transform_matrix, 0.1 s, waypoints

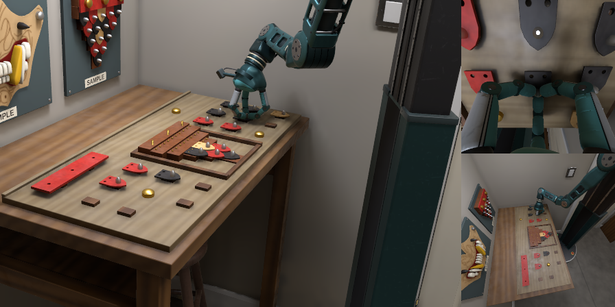R 257 -325 25, 0 0 -100, -79 -62 0, 9, tips 0 -13 136, 11 6 137, -11 6 137. Base. Camera 329 1295 601, -2 -92 -39, -100 -1 7
matrix: 0.617 -0.787 0.001 0.257 -0.787 -0.617 0.003 -0.325 -0.002 -0.002 -1.000 0.025; gripper: 0.009; thumb: 0.000 -0.013 0.136; index: 0.011 0.006 0.137; middle: -0.011 0.006 0.137
base: 0.000 0.000 0.000

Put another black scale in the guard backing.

matrix: 0.627 -0.779 -0.006 0.258 -0.779 -0.627 -0.002 -0.323 -0.002 0.006 -1.000 0.034; gripper: 0.000; thumb: 0.000 -0.006 0.131; index: 0.002 0.001 0.129; middle: -0.002 0.001 0.129
base: 0.000 0.000 0.001
